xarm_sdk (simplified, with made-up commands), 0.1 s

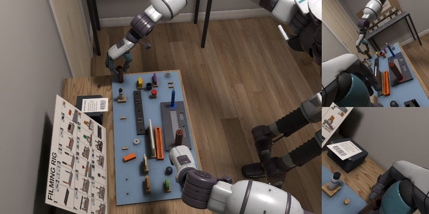R 875 -298 98, 5 1 -100, 98 17 5, 22, tips 21 34 153, 34 75 154, 9 78 154. L 688 287 188, 5 -21 -98, -21 95 -22, 27, tips 22 -34 153, 34 -81 155, 9 -82 155. Base. Camera 828 760 1167, -9 -60 -79, -99 13 1
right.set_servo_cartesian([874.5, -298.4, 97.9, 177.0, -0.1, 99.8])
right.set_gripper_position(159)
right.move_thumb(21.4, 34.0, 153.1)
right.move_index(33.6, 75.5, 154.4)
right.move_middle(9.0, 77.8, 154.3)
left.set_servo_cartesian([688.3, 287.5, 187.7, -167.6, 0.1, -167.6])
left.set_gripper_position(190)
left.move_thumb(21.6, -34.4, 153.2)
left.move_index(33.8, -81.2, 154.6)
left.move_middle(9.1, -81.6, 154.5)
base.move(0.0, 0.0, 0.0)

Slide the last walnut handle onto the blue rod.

right.set_servo_cartesian([874.5, -298.4, 97.8, 177.0, -0.1, 99.8])
right.set_gripper_position(47)
right.move_thumb(22.3, 42.5, 151.4)
right.move_index(33.5, 74.0, 154.0)
right.move_middle(8.9, 73.9, 153.1)
left.set_gripper_position(192)
left.move_thumb(21.8, -34.1, 153.2)
left.move_index(33.7, -80.9, 154.6)
left.move_middle(9.1, -81.5, 154.5)
base.move(0.1, 0.1, 0.0)
